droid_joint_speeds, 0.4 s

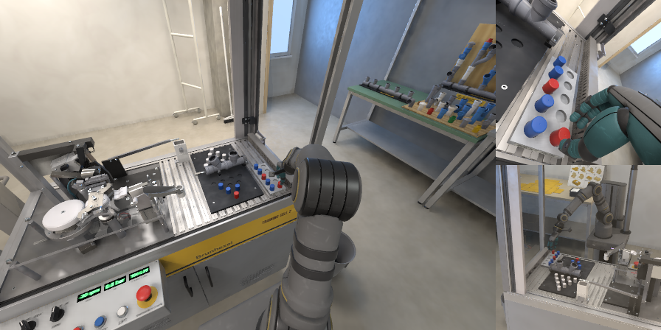R joints 39 20 5 107 23 19 -34, 485 -248 46, 0 0 -100, 94 -35 0, 25, tips 12 20 104, 18 58 105, 4 58 105. Torso joints 496. Base. Camera 16 121 619, 69 -33 -65, -43 -90 0

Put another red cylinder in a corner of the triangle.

[0.03, 0.04, 0.04, 0.02, 0.03, -0.05, -0.04, 0.69, 0.000, 0.000, 0.000, 0.000, 0.000, 0.000, 0.000, 0.000, 0.000, 0.000, 0.000, 0.000, 0.000]
